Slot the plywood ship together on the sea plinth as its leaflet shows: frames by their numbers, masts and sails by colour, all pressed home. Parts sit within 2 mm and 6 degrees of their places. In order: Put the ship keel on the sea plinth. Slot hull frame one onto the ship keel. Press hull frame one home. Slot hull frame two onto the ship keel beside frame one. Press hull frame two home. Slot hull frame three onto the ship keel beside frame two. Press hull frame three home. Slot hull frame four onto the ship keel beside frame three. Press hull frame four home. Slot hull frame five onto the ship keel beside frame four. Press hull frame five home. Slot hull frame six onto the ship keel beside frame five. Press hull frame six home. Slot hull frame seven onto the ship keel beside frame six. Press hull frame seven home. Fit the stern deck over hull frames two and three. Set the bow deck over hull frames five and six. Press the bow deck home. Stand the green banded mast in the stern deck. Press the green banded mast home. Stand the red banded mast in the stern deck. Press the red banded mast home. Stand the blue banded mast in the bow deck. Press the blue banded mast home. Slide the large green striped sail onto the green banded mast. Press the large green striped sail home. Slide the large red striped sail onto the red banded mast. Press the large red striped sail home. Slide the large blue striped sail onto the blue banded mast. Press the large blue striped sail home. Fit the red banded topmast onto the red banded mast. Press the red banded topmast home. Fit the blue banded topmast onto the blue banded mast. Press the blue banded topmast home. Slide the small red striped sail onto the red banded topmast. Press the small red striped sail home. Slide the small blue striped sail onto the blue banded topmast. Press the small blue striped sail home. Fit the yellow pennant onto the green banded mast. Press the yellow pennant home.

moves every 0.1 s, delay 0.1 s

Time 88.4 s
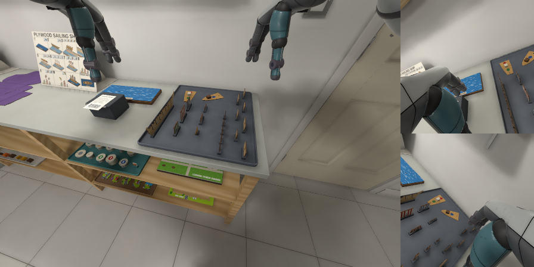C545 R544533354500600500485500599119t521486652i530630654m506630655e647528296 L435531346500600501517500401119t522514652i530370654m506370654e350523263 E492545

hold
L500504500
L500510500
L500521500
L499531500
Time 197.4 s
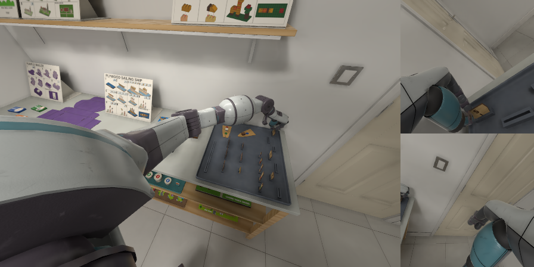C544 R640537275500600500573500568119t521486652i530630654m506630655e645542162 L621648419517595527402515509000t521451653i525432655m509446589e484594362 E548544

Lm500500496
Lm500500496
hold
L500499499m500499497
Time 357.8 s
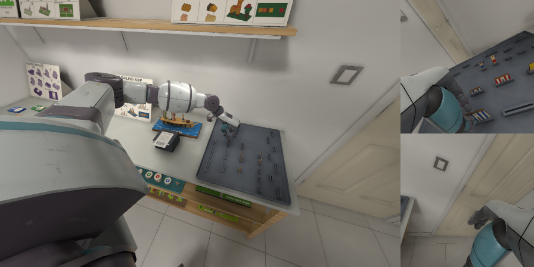C544 R640537275500600500573500568119t521486652i530630654m506630655e645542162 L543645395508600498401508506000t522459653i525430656m509446592e410561369 E548544

Lt499496500i500504499
Lt500495500
Lt500499500
Lt501497499i501505499m500500499
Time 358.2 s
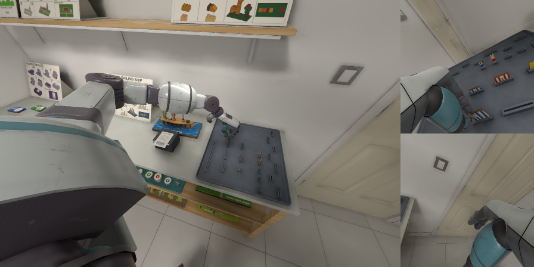C544 R640537275500600500573500568119t521486652i530630654m506630655e645542162 L543645395508600498401509506000t521455654i525434655m509446592e410561369 E548544

Lt501496498i501507498m500501496
Lt501494498i501507498
Li501507498m500500496
Li501506498m500500496
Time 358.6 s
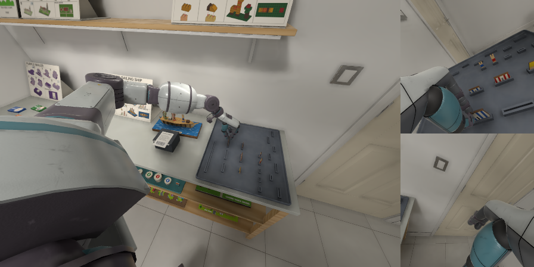C544 R640537275500600500573500568119t521486652i530630654m506630655e645542162 L543645395508600498401509506000t521455653i525436655m509447589e410561369 E548544

Lm500500496
L500496500m500500496
L500491500
L499485500m500499497e497492500
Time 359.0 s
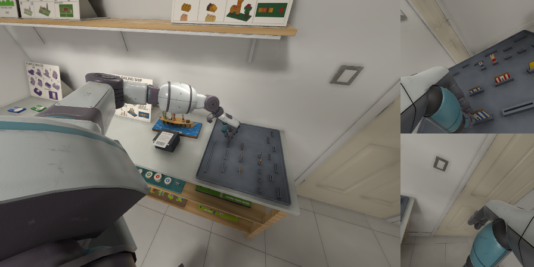C544 R640537275500600500573500568119t521486652i530630654m506630655e645542162 L543644395508600498401508506000t521455653i525437655m509447584e410560369 E548544

L498480501e494490499
L493474504e491489498
L486469507e484488495
L475465513500499500500e477485492
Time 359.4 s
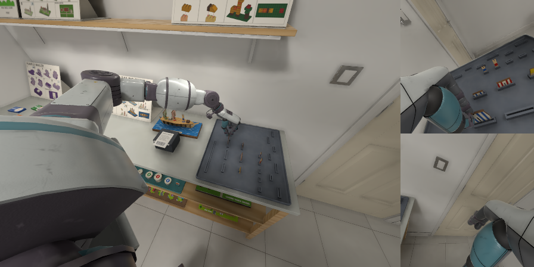C544 R640537275500600500573500568119t521486652i530630654m506630655e645542162 L541635396509600498401509506000t521456653i525438654m509446581e406556368 E548544

L464467518e470483488
L456472522500499500500
L453477524499499500500
L451482524499499500500
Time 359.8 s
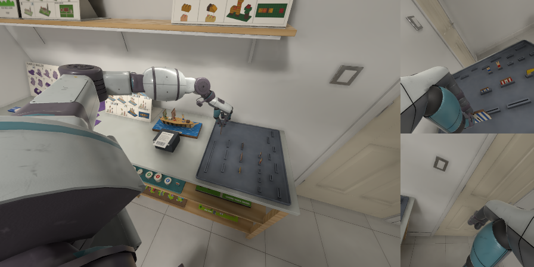C544 R640537276500600500573500568119t521486652i530630654m506630655e645542162 L526623403509600499401509505000t521456653i525438654m509446581e394550362 E548544

L451483525500499500500
L451483525500499501500
L450483525500499501500
L451483525
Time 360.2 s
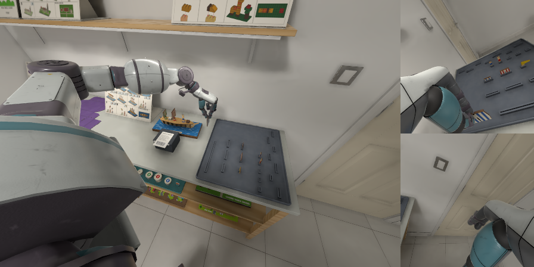C544 R640538276500600500573500568119t521486652i530630654m506630655e645542162 L508616412509600499400509504000t521456653i525438654m509446581e385546357 E548544

L450484526500499501500
L451485525
L451488525500498500500
L455495523
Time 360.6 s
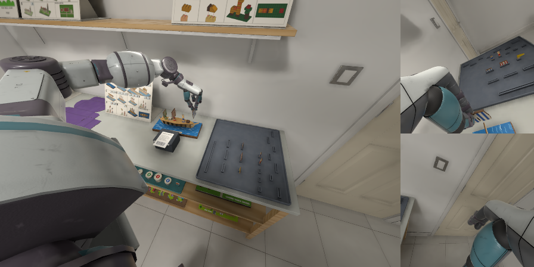C544 R640538276500600500573500568119t521486652i530630654m506630655e645542162 L485609423509600499400509502000t521456653i525438654m509446581e375541349 E548544

L461504519500499501500t501492498i500503499m500499499
L475512512
L488516506
L498511502
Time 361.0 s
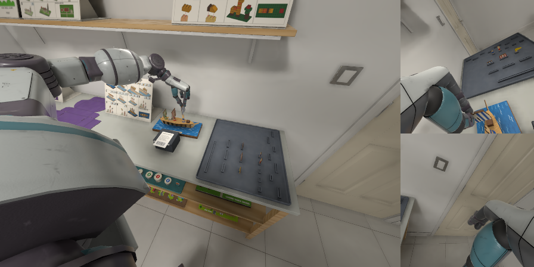C544 R640537276500600500573500568119t521486652i530630654m506630655e645542162 L471611429509600499400509501000t521456653i525437654m509445580e374540348 E548544

L500504501
hold
hold
L500501500500500501500
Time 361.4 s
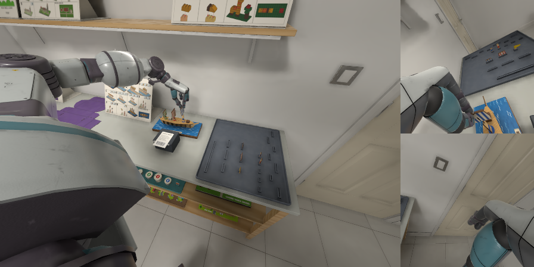C544 R640538275500600500573500568119t521486652i530630654m506630655e645542162 L471613430508600499400508501000t521456653i525437655m509445580e374540348 E548544

L501502500500499502500
L501502500499499503500
L501502500499500504500
L501502500
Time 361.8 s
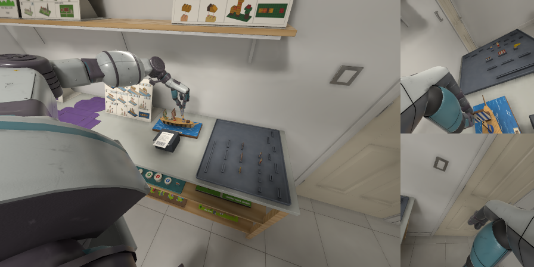C544 R640538276500600500573500568119t521486652i530630654m506630655e645542162 L471613430505600499400505500000t521455653i525437655m509445580e375541349 E548544

L501502500500500503500
hold
L501501500
L501502500
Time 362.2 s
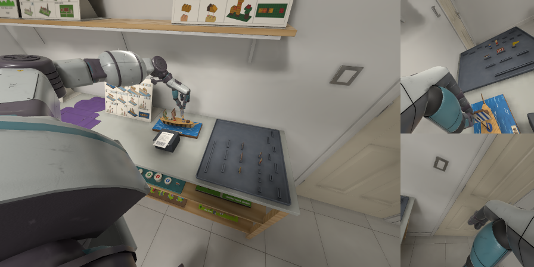C544 R640538276500600500573500568119t521486652i530630654m506630655e645542162 L471614430502600498400502500000t521455653i525437655m509445580e375541349 E548544

L501503500
L501504500
L500504500
hold
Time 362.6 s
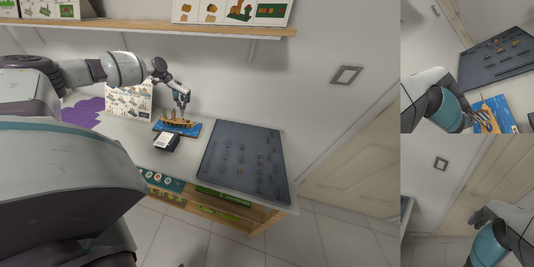C544 R640538276500600500573500568119t521486652i530630654m506630655e645542162 L471615430502600498400502500000t521455653i525437655m509445580e376541349 E548544

hold
hold
L500502500
L500504500
L500507500
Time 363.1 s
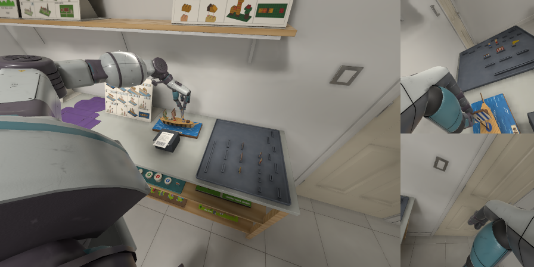C544 R640537276500600500573500568119t521486652i530630654m506630655e645542162 L471616430502600498400502500000t521455653i525437655m509445580e376542350 E548544

L500509500
L500510500
L500509500
L500507500
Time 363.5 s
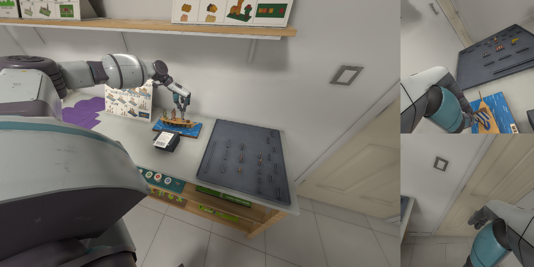C544 R640538276500600500573500568119t521486652i530630654m506630655e645542162 L471619430502600498400502500000t521455653i525437655m509445580e376542350 E548544

L500506500
L500506500
L500506500
L500504500
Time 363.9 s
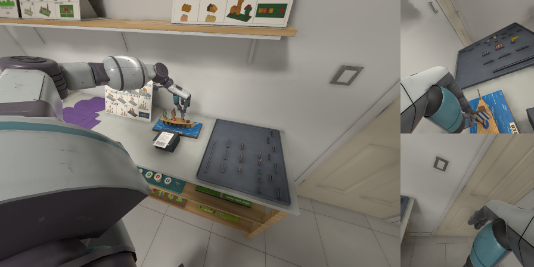C544 R640537276500600500573500568119t521486652i530630654m506630655e645542162 L471622430502600498400502500000t521455653i525437655m509445580e377543350 E548544

L500502500
hold
hold
Lt501496499i500501500
Lt500501500i500499500
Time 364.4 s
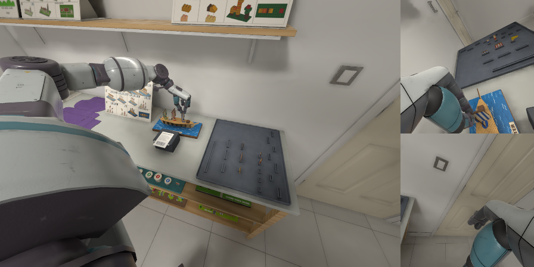C544 R640538276500600500573500568119t521486652i530630654m506630655e645542162 L471623430502600498400502500000t521455653i525437655m509445580e377543350 E548544

L500500500
Lt500501500
Lt500501500i500499500
Lt500501500
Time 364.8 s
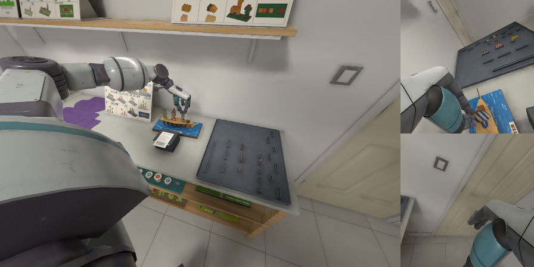C544 R640538275500600500573500568119t521486652i530630654m506630655e645542162 L471623430502600498400502500000t521457653i525435655m509445580e377543350 E548544

Lt500505500i499495501m500500501
Lt500507500i498490501m500501506
Lt500509500i498487500m500501509
Lt501506500m500501509
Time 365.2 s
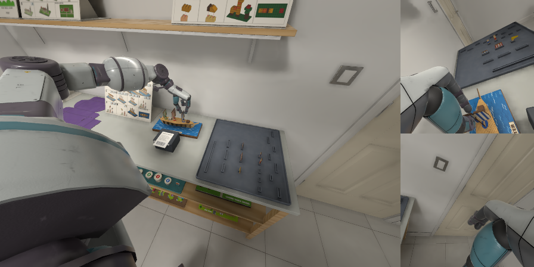C544 R640537276500600500573500568119t521486652i530630654m506630655e645542162 L471623430502600498400502500008t521464653i524426656m509446586e377543350 E548544

Lt501502500
Lt500499500i500499500
Lt500498500m499499502
Lt500497500
L500495500t500497500
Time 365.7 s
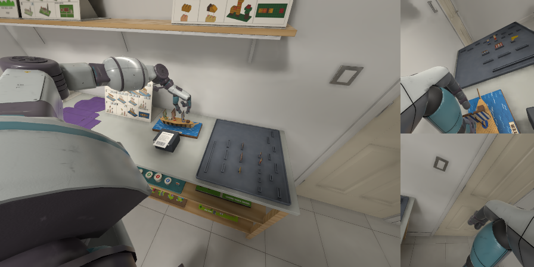C544 R640538276500600500573500568119t521486652i530630654m506630655e645542162 L471623430502600498400502500011t521465653i523421655m508445592e377543350 E548544

L500487500
L498484500499503499500
L495487499499507498500
L492494499499511497500
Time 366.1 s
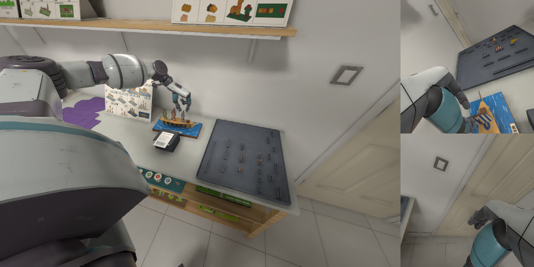C544 R640538276500600500573500568119t521486652i530630654m506630655e645542162 L470618429503600498400503505009t521463653i523421655m508445593e376542350 E548544

L489498500500515495500
L488501500499516495500
L489501500499514496500
L492502499499510497500
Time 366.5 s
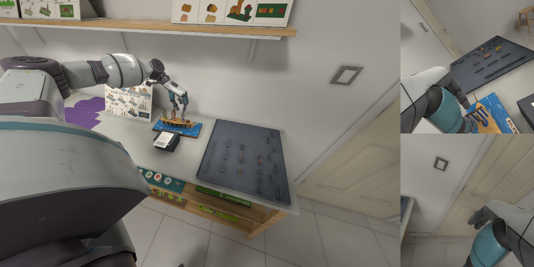C544 R640538275500600500573500568119t521486652i530630654m506630655e645542162 L467617429509600496403509523009t521463653i523421655m508445593e377543351 E548544

L496505499500506498500
L498507499500503500500
L500509500
L500507501
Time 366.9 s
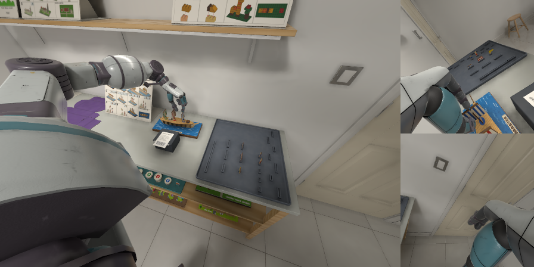C544 R640537276500600500573500568119t521486652i530630654m506630655e645542162 L465620429511599496406511531009t521463653i523421655m508445593e379544352 E548544

L500504500
hold
hold
hold
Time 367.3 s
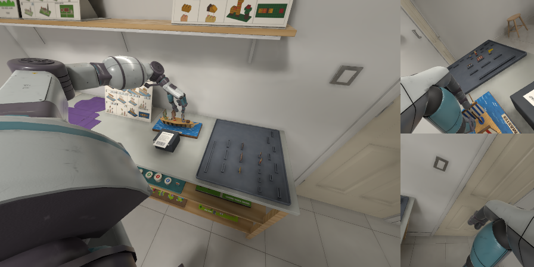C544 R640538276500600500573500568119t521486652i530630654m506630655e645542162 L465620429511599495406512531009t521463653i523422655m508445593e379544353 E548544

L499503501500503500500
L500504501500505500500
L500505501
L500507501
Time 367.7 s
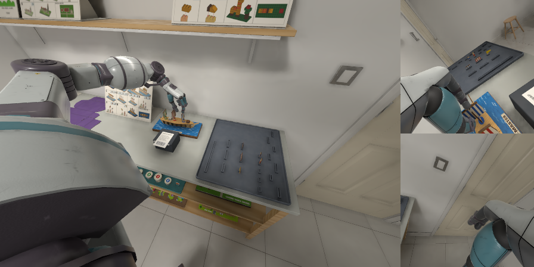C544 R640538276500600500573500568119t521486652i530630654m506630655e645542162 L465620429511599495407512535009t521463653i523422655m508445593e380545354 E548544

L499509500
L499511500
Li500499500
Li499498500
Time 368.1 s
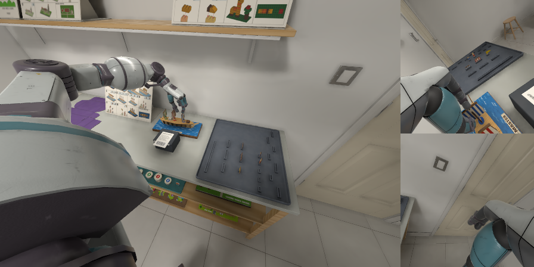C544 R640538276500600500573500568119t521486652i530630654m506630655e645542162 L465621429512599495407513535009t521463653i523422654m508445593e381545354 E548544

hold
L499510501
L499508501t500502500i499495501
L499501500t500503500i499493501
L501491499t500503500
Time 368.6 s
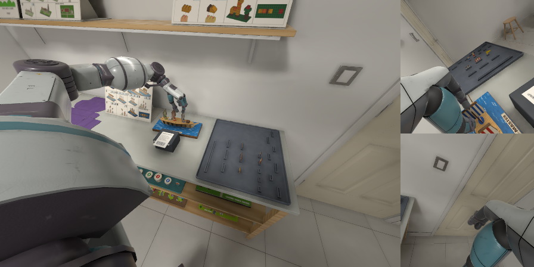C544 R640538276500600500573500568119t521486652i530630654m506630655e645542162 L465621429512599495407513535011t521464653i523420654m508445593e381545354 E548544

L511481494i499495501
L522474487500499501500i500499500
L534481477500497501500i500502500
L543493472500496501500
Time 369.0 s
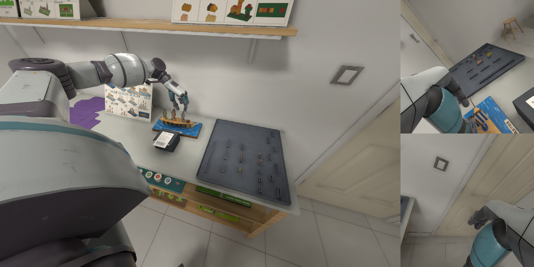C544 R640537275500600500573500568119t521486652i530630654m506630655e645542162 L471613425510599495407511534015t521466653i523416655m508445593e379543352 E548544

L548504469500496500500
L548509470499496500500
L547511470499496499500
L548511469500496499500
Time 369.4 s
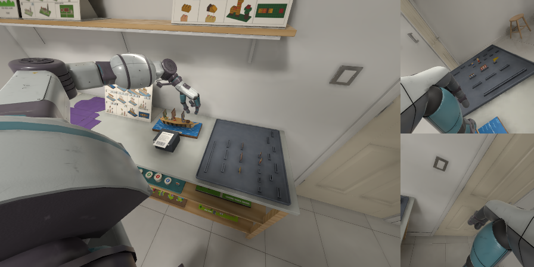C544 R640537276500600500573500568119t521486652i530630654m506630655e645542162 L490615413509599495405510528014t521466653i523417655m508445593e381545354 E548544

L548511468500497499500
L548510469500497500500
L548511469500497500500e517509511
L548512469500496500500e520509512
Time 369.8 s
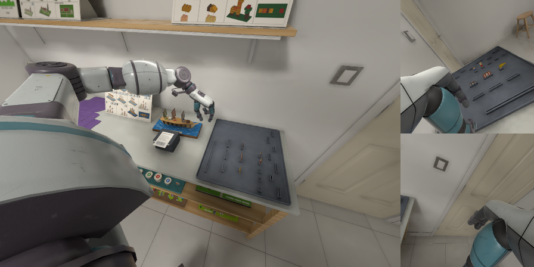C544 R640537276500600500573500568119t521486652i530630654m506630655e645542162 L510619401509600495403510524014t521466653i523417655m508445593e388549358 E548544

L548511470500496499500e521510512
L547511469500496499500e525513513
L547511469501497500500e526513513
L548511469501497500500e530513514
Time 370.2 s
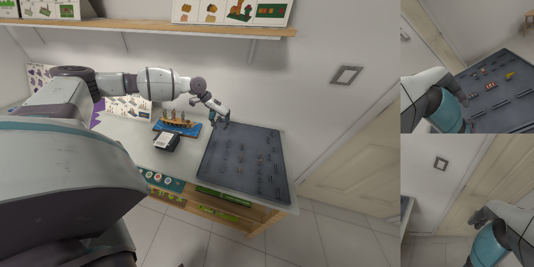C544 R640538276500600500573500568119t521486652i530630654m506630655e645542162 L530624389509600496402510518014t521466653i523417655m508445593e398554364 E548544

L548510469500497500500e533513514
L547511469500496500500e534514513
L547510469500496499500e536514512
L547511469500497499500e539514511
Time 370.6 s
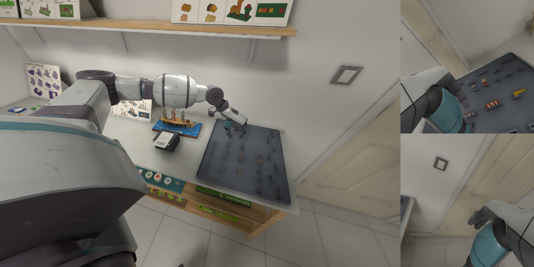C544 R640537275500600500573500568119t521486652i530630654m506630655e645542162 L550628376508600496401509513014t521466653i523417655m508445593e412559370 E548544

L548511469501497500500
L547511470501496500500
L543512472500496500500
L537511476500497500500
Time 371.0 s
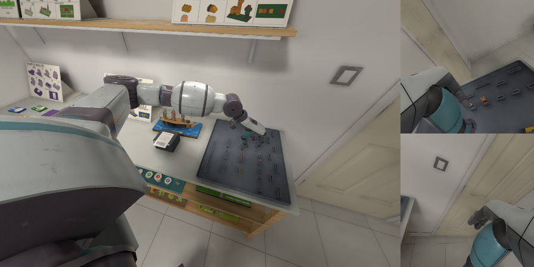C544 R640538276500600500573500568119t521486652i530630654m506630655e645542162 L570633365508600497401508508014t521466653i523417655m508445593e430566374 E548544

L527510482
L517508489501499499500e518507501
L508505495e508501501
hold
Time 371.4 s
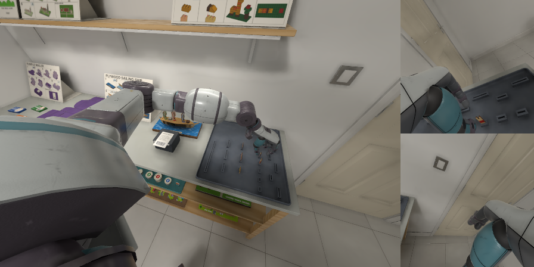C544 R640538276500600500573500568119t521486652i530630654m506630655e645542162 L580636358508600497401508506014t521466653i523417655m508445593e438570374 E548544

hold
hold
L499508499t500498500i500503500
L499515498t500495500i501507500
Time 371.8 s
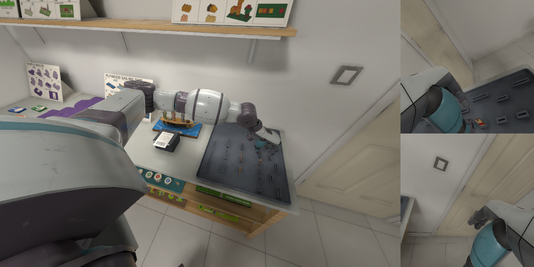C544 R640538276500600500573500568119t521486652i530630654m506630655e645542162 L581637358509600497401509506014t521466653i523417655m508445593e438570374 E548544

L499519498t500495500
L500517499t500495500i501507500
L500516499t500495500i501506500
L500514499t500495500i501506500
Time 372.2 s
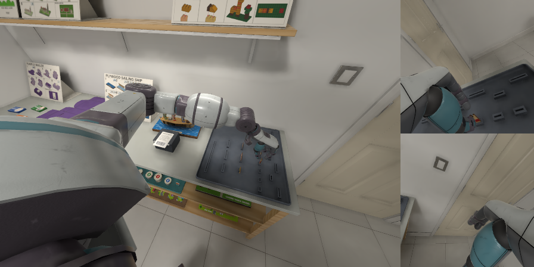C544 R640538276500600500573500568119t521486652i530630654m506630655e645542162 L580644357509600497401509506004t522460653i524425655m508445593e439573373 E548544

L500508500t500495500i501507500
Lt500495500i501506500
Lt500495500i501505500
Lt500495500i500503499
